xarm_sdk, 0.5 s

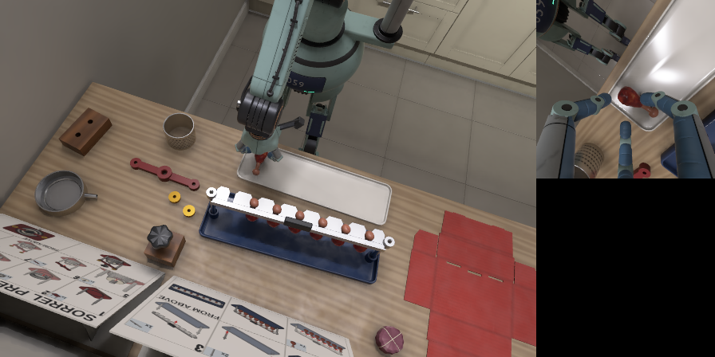R 393 -45 70, -29 0 -96, 96 3 -29, 48, tips 0 -31 146, 28 16 146, -28 16 146. Base. Camera 908 41 910, -46 -5 -89, -27 96 9
arm.set_servo_cartesian([393.0, -44.6, 69.5, -163.2, -0.4, 92.0])
arm.set_gripper_position(286)
arm.move_thumb(0.0, -31.5, 146.4)
arm.move_index(27.9, 16.0, 146.3)
arm.move_middle(-27.8, 16.0, 146.4)
base.move(0.0, 0.0, 0.0)

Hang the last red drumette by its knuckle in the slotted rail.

arm.set_servo_cartesian([384.3, -46.2, 69.4, -157.5, -0.4, 91.5])
arm.move_thumb(0.0, -30.9, 146.2)
arm.move_index(28.0, 15.8, 146.3)
arm.move_middle(-28.8, 16.2, 146.6)
base.move(0.2, -0.1, 0.0)
